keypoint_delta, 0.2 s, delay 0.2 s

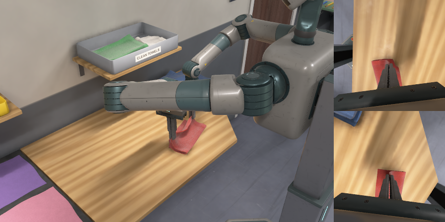R 129 958 1375, 5 100 -3, 89 -6 -46, 4. L 27 944 1191, 5 100 -3, -89 6 45, 3. Base. Camera 1015, 0 56 83, 100 0 0

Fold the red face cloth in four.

R482531509510500496502499500 L475533512509499495501499499 B500500500
